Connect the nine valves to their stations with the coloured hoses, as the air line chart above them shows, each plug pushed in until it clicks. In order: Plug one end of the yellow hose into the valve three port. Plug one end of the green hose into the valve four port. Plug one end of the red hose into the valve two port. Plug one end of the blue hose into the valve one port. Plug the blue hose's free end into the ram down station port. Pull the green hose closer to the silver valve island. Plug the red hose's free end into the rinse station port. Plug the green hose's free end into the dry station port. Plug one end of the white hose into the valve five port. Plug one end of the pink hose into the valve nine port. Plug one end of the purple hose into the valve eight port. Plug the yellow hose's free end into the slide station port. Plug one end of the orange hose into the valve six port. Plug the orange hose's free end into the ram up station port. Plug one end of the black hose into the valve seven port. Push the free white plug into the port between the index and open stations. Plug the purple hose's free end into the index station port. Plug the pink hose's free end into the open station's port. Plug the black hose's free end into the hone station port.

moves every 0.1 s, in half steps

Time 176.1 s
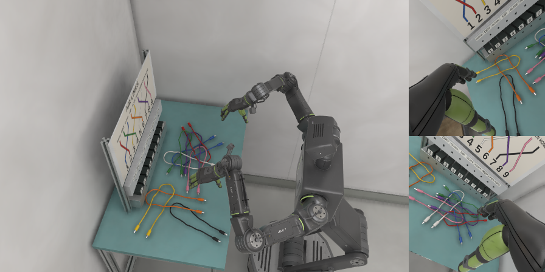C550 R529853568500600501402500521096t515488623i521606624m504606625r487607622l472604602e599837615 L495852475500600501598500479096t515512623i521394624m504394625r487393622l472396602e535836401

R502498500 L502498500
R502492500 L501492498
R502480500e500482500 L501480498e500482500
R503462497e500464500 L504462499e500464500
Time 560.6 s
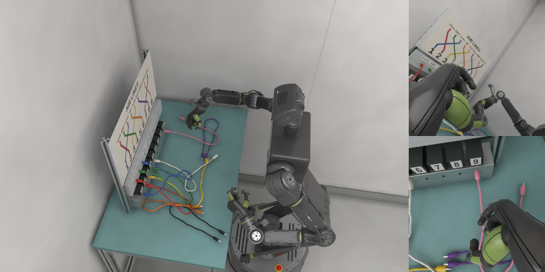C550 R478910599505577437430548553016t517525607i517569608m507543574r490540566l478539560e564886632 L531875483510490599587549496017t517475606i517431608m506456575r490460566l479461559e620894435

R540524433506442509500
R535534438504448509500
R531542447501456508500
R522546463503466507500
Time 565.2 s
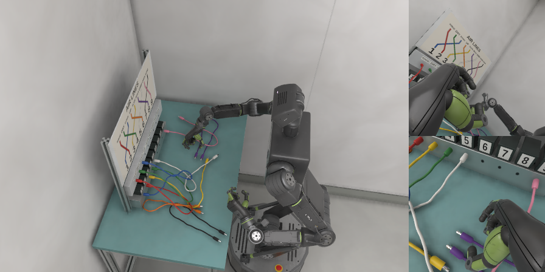C550 R478928581519587454404527510033t515513610i515580611m507543574r490540566l478539560e565894625 L531875483510490599587549496017t517475606i517431608m506456575r490460566l479461559e620894435

R505494505496502476500
R503494504497500482500
hold
R500498500500500498500
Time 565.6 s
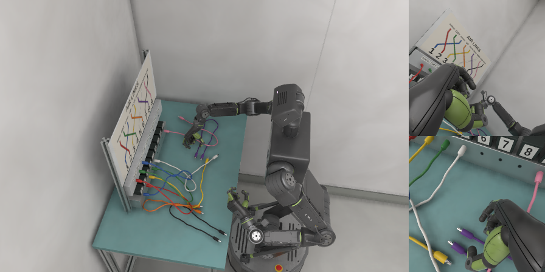C550 R479927581528583452408537510033t515513610i515580611m507543574r490540566l478539560e560892624 L531875483510490599587549496017t517475606i517431608m506456575r490460566l479461559e620894435

hold
hold
R504502499500504512500t502511497i502489497
R508506499503510526500t500504500i500497499r500500499l500500499
R512510500504514534500t501512498i502489497m500500497r500500497l501501498
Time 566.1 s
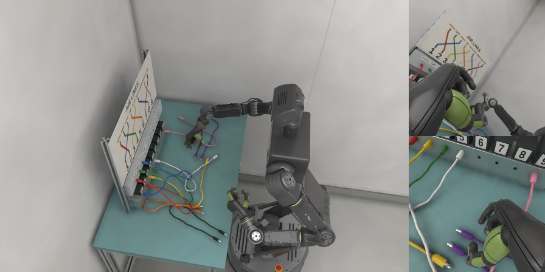C550 R480929581515587452404525515024t516519609i516574609m507543574r490540566l478539559e565894625 L531875483510490599587549496017t517475606i517431608m506456575r490460566l479461559e620894435

R514510497505516540500t501504498i501496499m499500500r500499500l501500500
R512510498507514535500t500503498i502490495m500500499r500500499l501500500
R508506499505510528500t501513493i503482491m500500498r500501498l500500498
R504504497503506516500t500501499i499501500m500500501r500500501l500500501
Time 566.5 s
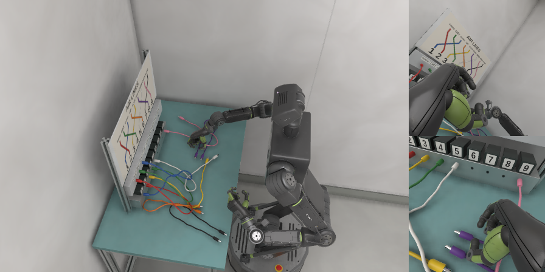C550 R481931581490589456403501524006t516530605i519558603m506543572r490541564l479539558e579898626 L531875483510490599587549496017t517475606i517431608m506456575r490460566l479461559e620894435

Rr500500502l500500501
Ri498511505r500500502
R500498500500500500500
R500498500
Rt501502500i500499500
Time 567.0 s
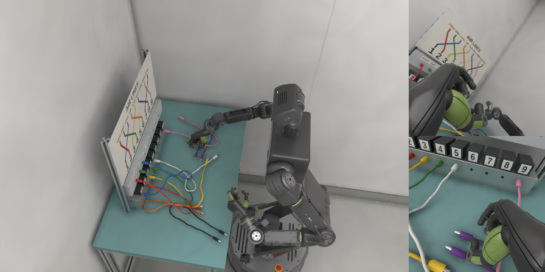C550 R481931581489589456403500525016t517525606i517569608m506543574r490540566l479539559e580899625 L531875483510490599587549496017t517475606i517431608m506456575r490460566l479461559e620894435

R498502498t501506499i501494498m500500499r500500499l500500499
R493504495502500500500t500503500i500497500m500501500r499500500l500500501
R491506494502502500500t501508498i502492497m500500499r500500499l500500499
R489506494502502500500t500499501i500500501m500500501r500500501l500500501
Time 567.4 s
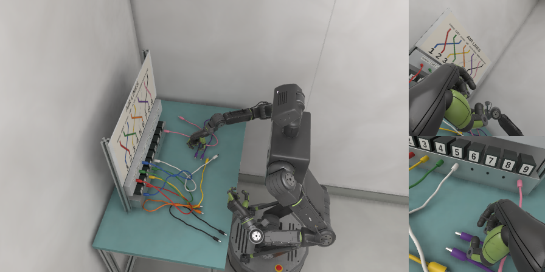C550 R480931580489589457403500525009t517530606i518564607m506544574r490540566l479539560e579899624 L531875483510490599587549496017t517475606i517431608m506456575r490460566l479461559e620894435

R489506494504502499500t501504498i501494498m500500499r500500499l500500499
R488508492t500496501i499503502m500500501r500500501l500500501
R490512492502502500500
R493512493502502500500
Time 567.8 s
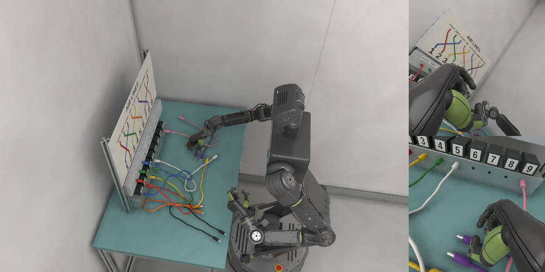C550 R478933579489590458403500526007t518531605i518563607m506543574r490540566l478539560e577901622 L531875483510490599587549496017t517475606i517431608m506456575r490460566l479461559e620894435

R499514496
R504514497
R508514499
R506512499
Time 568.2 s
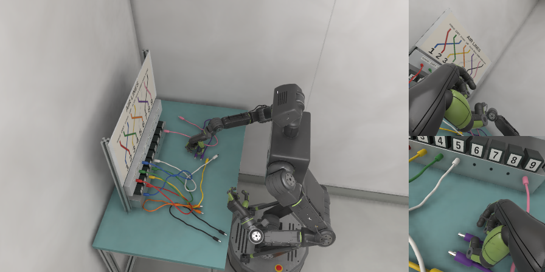C550 R478937578489590459404500527010t518529605i518565608m506543574r490540566l478539560e577902620 L531875482510490599587549496017t517475606i517431608m506456575r490460566l479461559e620894435

R498510502e499496504
R489510504t499499502
R483510505
R483510505t498498503
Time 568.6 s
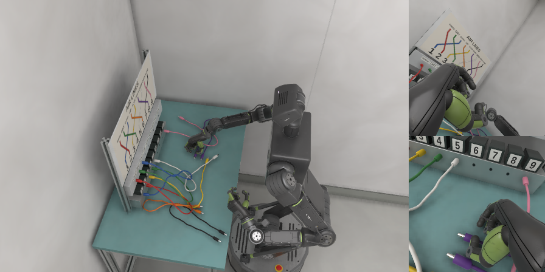C550 R476937578488590459404499527009t519530604i518565608m506543574r490540566l478539560e576901621 L531875482510490599587549496017t517475606i517431608m506456575r490460566l479461559e620894435

R485512505t497497504
R487518505
R493522503
R498528500t496497504
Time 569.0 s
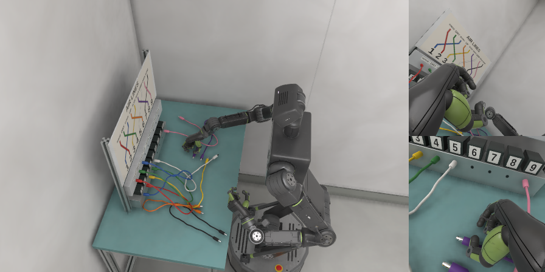C550 R473937579488590459404499527009t519530605i518565608m506543574r490540566l478539560e573901620 L531875482510490599587549496017t517475606i517431608m506456575r490460566l479461559e620894435

R504530499
R506530499t495493505
Rt494490506
Rt494489506
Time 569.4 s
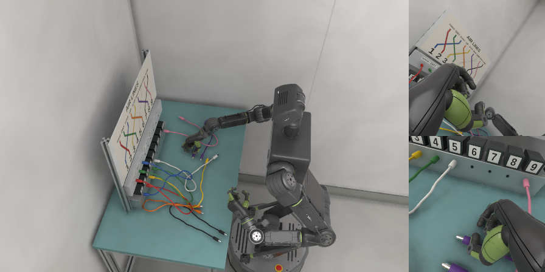C550 R473937579488590459404499527005t520534603i518565608m506543574r490540566l478539560e573901620 L531875482510490599587549496017t517475606i517431608m506456575r490460566l479461559e620894435

Rt493487507
R506528499t493487507
Rt493486506
R508526499t492486506
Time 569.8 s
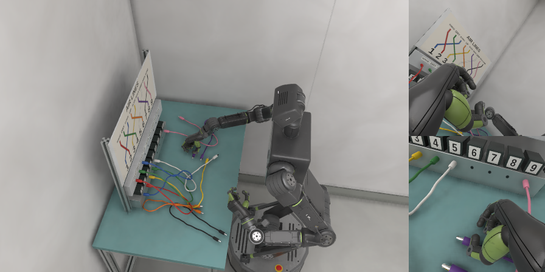C550 R472937579487590459404499527007t519532604i518565608m506543574r490540566l478539560e573901620 L531875482510490599587549496017t517475606i517431608m506456575r490460566l479461559e620894435

R508516499t492485506
R510504498504500497500t492485506
R510510500509500496500
R508520500515500493500t494493502
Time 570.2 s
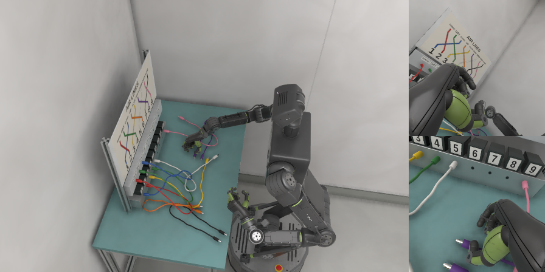C550 R473936579489591461404499527017t516522608i518565608m506543574r490540566l478539560e573901620 L531875482510490599587549496017t517475606i517431608m506456575r490460566l479461559e620894435

R506526501517500493500t495496500
R504528501515500493500t495500499
R504526501509498496500t496501499
Rt496503499
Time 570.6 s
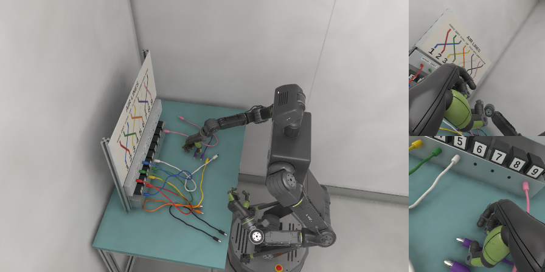C550 R474936578492595469404501527018t516521605i518565608m506543574r490540566l478539560e570901619 L531875482510490599587549496017t517475606i517431608m506456575r490460566l479461559e620894435

hold
R503522506t497501500
R503520506502500498500
R503518506
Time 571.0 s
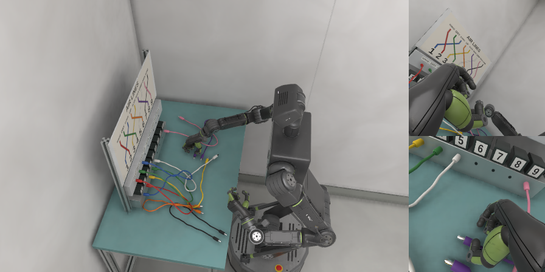C550 R474937578492595470403500526014t516525603i518565608m506543574r490540566l478539560e570901619 L531875482510490599587549496017t517475606i517431608m506456575r490460566l479461559e620894435

R503508506
R503500506502500500500
R501500504508500499500
R500504502516500497500t499499501
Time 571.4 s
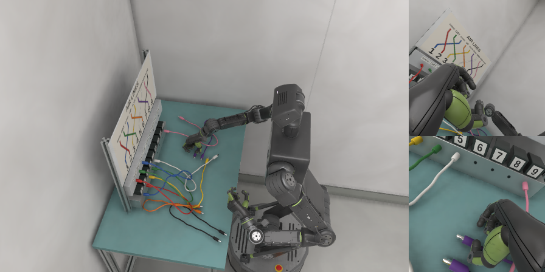C550 R474937579494596473404501526015t514524604i518565608m506543574r490540566l478539560e570901619 L531875483510490599587549496017t517475606i517431608m506456575r490460566l479461559e620894435

R498508502524500496500t500499501
R498512502527500493500t501499501
R498514502527500493500
R499516504523502494500t501499501
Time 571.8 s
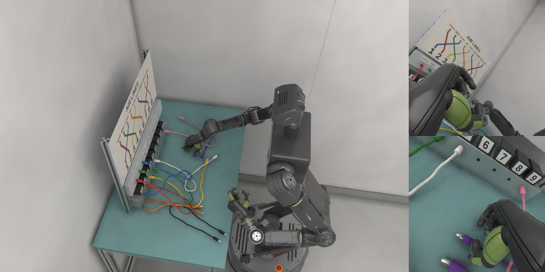C550 R474937580497600491404500526015t515524604i518565608m506543574r490540566l478539560e565901616 L531875482510490599587549496017t517475606i517431608m506456575r490460566l479461559e620894435

R501518504519502494500
R501518504513500495500t501498502
R501518504507500497500
hold
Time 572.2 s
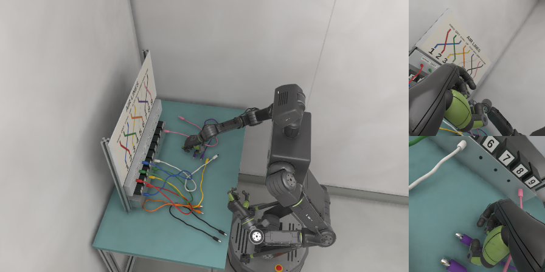C550 R474937580500600500404500527015t516524604i518565608m506543574r490540566l478539560e562901614 L531875482510490599587549496017t517475606i517431608m506456575r490460566l479461559e620894435

Rt501498502
hold
hold
R501508504
R501500504
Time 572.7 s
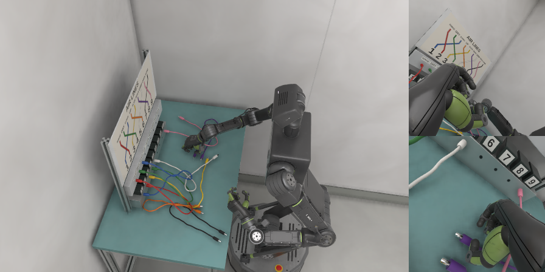C550 R474937581501600501404501527016t517523604i518565608m506543574r490540566l478539560e561901614 L531875482510490599587549496017t517475606i517431608m506456575r490460566l479461559e620894435

R501500504492500501500
R501500504485500505500
R502502502479500508500
R502504502473500509500
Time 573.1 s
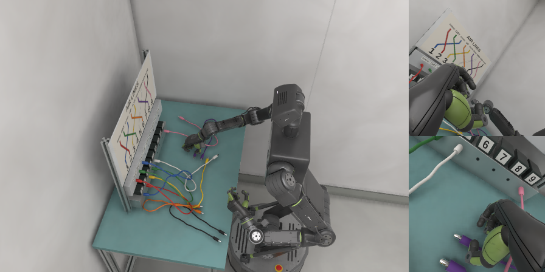C550 R474937580497599488404500527017t517523605i518565608m506543574r490540566l478539560e565901616 L531875482510490599587549496017t517475606i517431608m506456575r490460566l479461559e620894435

R500506502469500508500
R500506502469500508500
R500506502471500508500
R500506502477500506500e525498516
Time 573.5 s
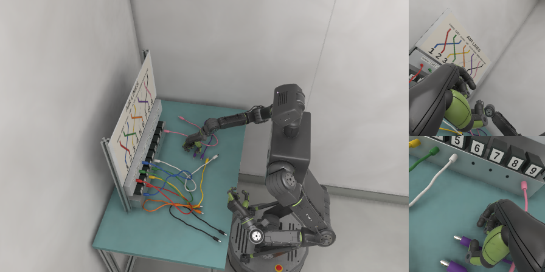C550 R474937580492594467404501527016t517523604i518565608m506543574r490540566l478539560e571901619 L531875482510490599587549496017t517475606i517431608m506456575r490460566l479461559e620894435

R500506502483500505500
R500506500487500505500
hold
hold
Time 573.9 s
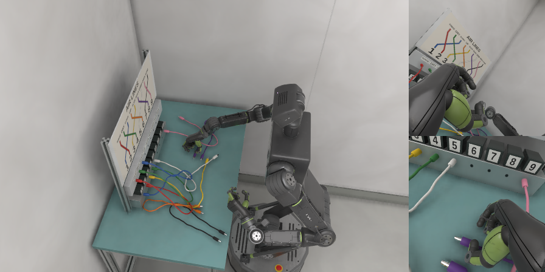C550 R474937580489591460404500527016t518523605i518565608m506543574r490540566l478539560e573901621 L531875482510490599587549496017t517475606i517431608m506456575r490460566l479461559e620894435

hold
hold
Rt500500501
hold
hold
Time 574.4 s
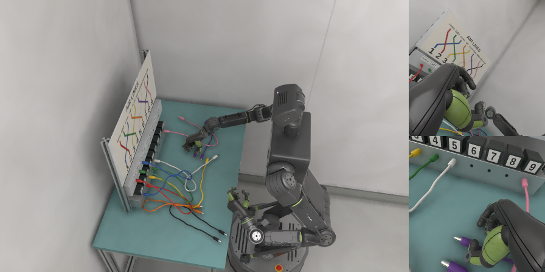C550 R474937580489591460404500527016t518523604i518565608m506543574r490540566l478539560e573901621 L531875482510490599587549496017t517475606i517431608m506456575r490460566l479461559e620894435

hold
R500504500t499501502i501495500
R500502500t499503502
Rt499503502i500495500
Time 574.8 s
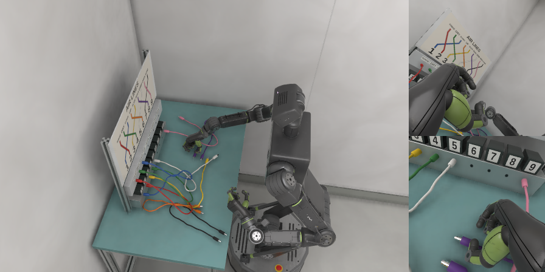C550 R474937580489591460404500527013t518525605i518562608m506543574r490540566l478539560e574901621 L531875482510490599587549496017t517475606i517431608m506456575r490460566l479461559e620894435

R500502500t499504501i500495500
Rt499504501i500495500
Rt500504501i501495500
Rt500504501i501495500
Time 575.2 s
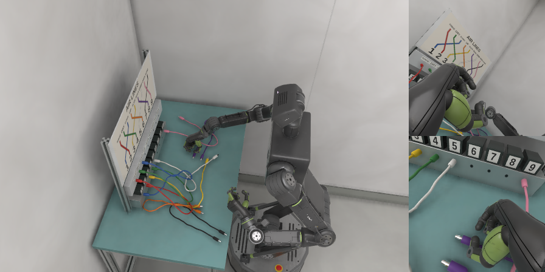C550 R474936580489591460404500527005t518530606i519556608m506543574r490540566l478539560e574901621 L531875482510490599587549496017t517475606i517431608m506456575r490460566l479461559e620894435

Rt500504501i501495500
Rt499504501
Rt499504500
Rt499504500
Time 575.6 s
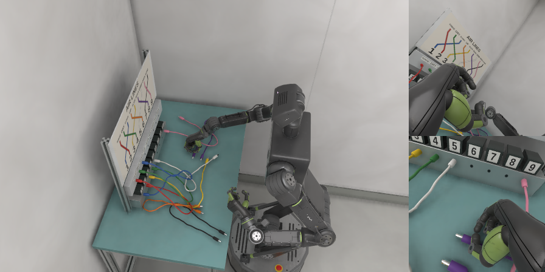C550 R474936580489591460404500527000t518535606i519552608m506543574r490540566l478539560e574901621 L531875482510490599587549496017t517475606i517431608m506456575r490460566l479461559e620894435

R500502500
R500494500t500503501
R500486500t500503501
R498472500t500504500i500499499
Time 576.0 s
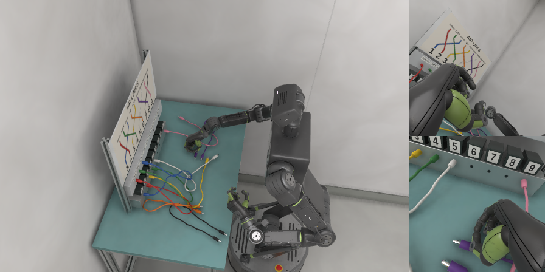C550 R474935580489591460404500527000t518539606i519552609m506543574r490540566l478539560e573901621 L531875482510490599587549496017t517475606i517431608m506456575r490460566l479461559e620894435

R500462500t499500500
R500456500t500501499i500496498m500500498r500500498l501500498
R500454498t500501499m500500497r500500497l501500497
R500456500m500500497r500500497
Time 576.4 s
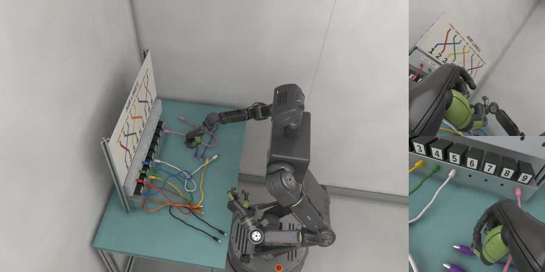C550 R474927580489591460404500527000t517539606i519551608m506543573r490540565l479539558e572899623 L531875483510490599587549496017t517475606i517431608m506456575r490460566l479461559e620894435

R502464500m500500497r500500497l500500498
R500480500m500500497l500501498
Rr500501498
hold
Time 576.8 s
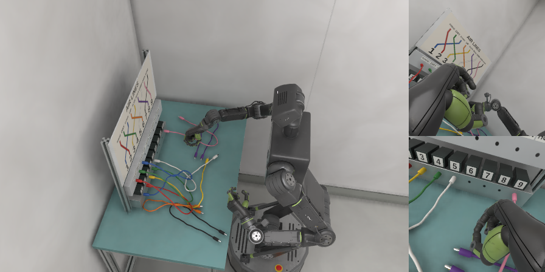C550 R474922580489591460404500527000t517539606i519551608m506543569r490541561l479540556e570898623 L531875483510490599587549496017t517475606i517431608m506456575r490460566l479461559e620894435

Rm500500499r500501499l500500499
hold
R500498500i501498499
R502498502499498496500t500500499i500500499
R505500505497498493500t500494500i499508500m500500502r500500502l500500502
R508502511493500487500t500487500i498516500r500500503l501499504
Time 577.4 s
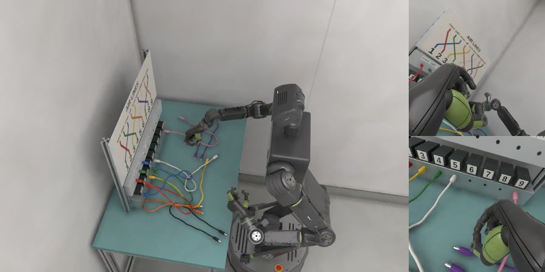C550 R474922580492591459404503526000t517538606i519552608m506543569r490541561l478540555e570897624 L531875482510490599587549496017t517475606i517431608m506456575r490460566l479461559e620894435

R511502514492500481500t500486501i498517500m500500502r500501503
R513502516492498477500t500490500m500500502r500500502
R514504518491498475500m500500504r500500502l500500501
R516504517489498476500t500499500l500500501
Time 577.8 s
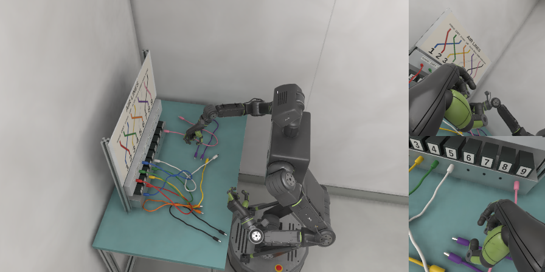C550 R478923583507588453405520525017t517525606i517569608m506543572r490541565l479539559e568894626 L531875483510490599587549496017t517475606i517431608m506456575r490460566l479461559e620894435

R514502518490498478500r500499501
R511502514492498481500
R508502511495500485500
R507502507498500488500
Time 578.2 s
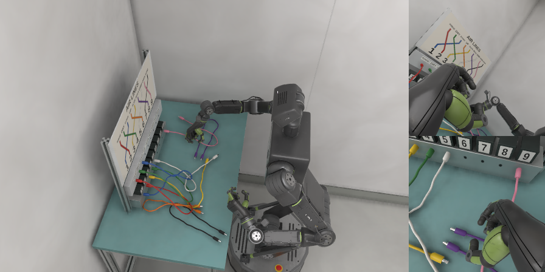C550 R481924586519583448409535523017t517525606i517569608m506543574r490540566l479539560e565892627 L531875483510490599587549496017t517475606i517431608m506456575r490460566l479461559e620894435

hold
hold
hold
R501504494502500510500
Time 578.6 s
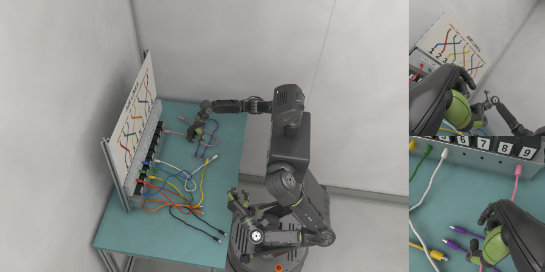C550 R481924587521583448410537523017t517525606i517569608m506543574r490540566l479539560e565892627 L531875483510490599587549496017t517475606i517431608m506456575r490460566l479461559e620894435

R500510490503500518500
R501514485506498523500
R501516484508498529500
R501518484506498531500
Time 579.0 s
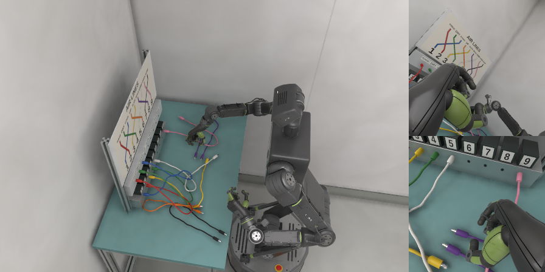C550 R481928584505588452404518522017t517525606i517569608m506543574r490540566l479539560e572895627 L531875483510490599587549496017t517475606i517431608m506456575r490460566l479461559e620894435

R501516484506500529500
R501514485507500525500
R500510488504500520500
R499506494502500512500
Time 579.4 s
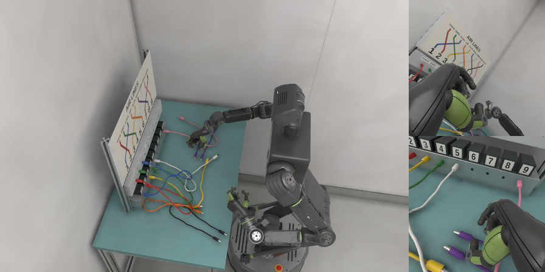C550 R480930581491589455403501522017t517525606i517569608m506543574r490540566l479539560e579899625 L531875483510490599587549496017t517475606i517431608m506456575r490460566l479461559e620894435

R500502498
hold
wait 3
R498500500
hold
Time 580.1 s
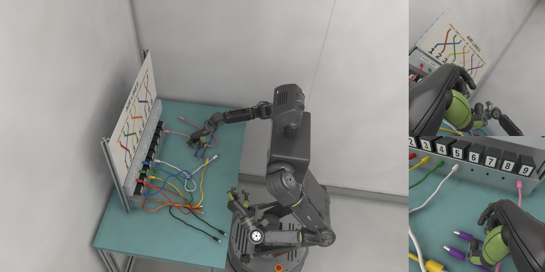C550 R480931581489589456403499522017t517525606i517569608m506543574r490540566l479539560e580899625 L531875483510490599587549496017t517475606i517431608m506456575r490460566l479461559e620894435

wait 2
R498500498t500503499i500497499
R495502495502500500500t500510497i501491496m500500498r500500498l500500498
R491506494t500504499i500496499m499500500r499500500l500500499
R488506492502500498500t501511496i502490496m500500498r500500498l500501498
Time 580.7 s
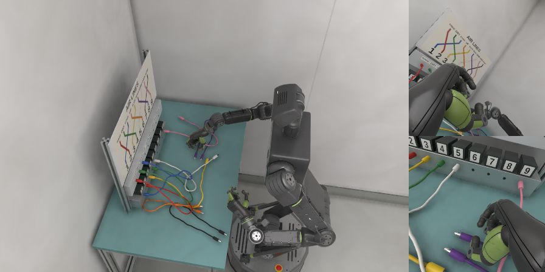C550 R479932580490589457403499522007t517531605i518563605m506543573r490540565l479539558e579900624 L531875483510490599587549496017t517475606i517431608m506456575r490460566l479461559e620894435

R488506492504502497500t500498501i500500501m500500501r500500501l500500501
R488508492504502499500t500496502i499504502
R490510492r500500502
R492510491502500500500m500500501
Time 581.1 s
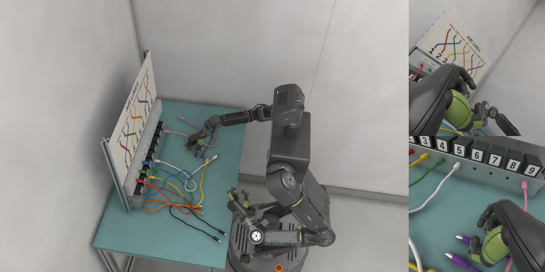C550 R477934579490590458403500523010t517529606i517565607m506543574r490540566l478539559e576901621 L531875482510490599587549496017t517475606i517431608m506456575r490460566l479461559e620894435

R497514494
R504514497
R510514498
R510512498
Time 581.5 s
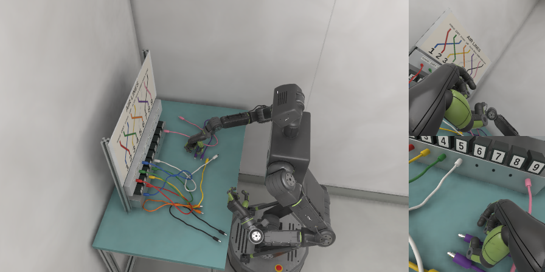C550 R477936578490591459403500523011t518529606i517567608m506543574r490540566l478539559e576902620 L531875482510490599587549496017t517475606i517431608m506456575r490460566l479461559e620894435

R500512500
R491512504
R485512505t498498502
R483512505t498497503
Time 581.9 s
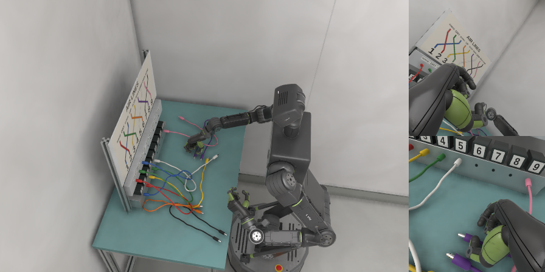C550 R476937578490591459403500523010t519530604i517567608m506543574r490540566l478539559e575902620 L531875482510490599587549496017t517475606i517431608m506456575r490460566l479461559e620894435

R484514503t497496503
R486520503t497497503
R494524501t497496504
R500528500t496497504
